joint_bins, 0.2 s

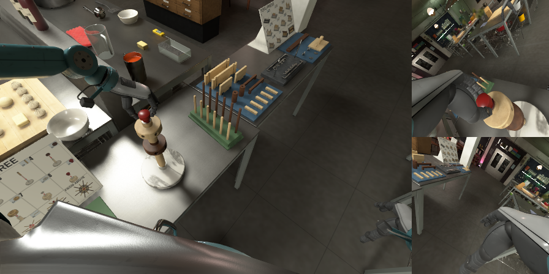R joints -5 76 -40 122 6 -53 104, 329 -378 283, 9 15 -98, 87 -50 0, 96, tips 15 -12 123, 21 106 124, 4 106 125. L joints 93 66 -119 94 120 -34 -49, 445 323 381, -1 0 -100, -56 83 1, 29, tips 16 -24 124, 20 -69 125, 4 -68 125. Torso joints 607. Base. Camera 82 20 854, 56 16 -81, 27 -96 0

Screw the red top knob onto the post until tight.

128 128 128 128 128 128 128 255 128 128 128 128 128 128 128 128 128 107 110 157 90 157 69 42 39 128 128 128 128 128 128 128 128 128 128 128 128 128
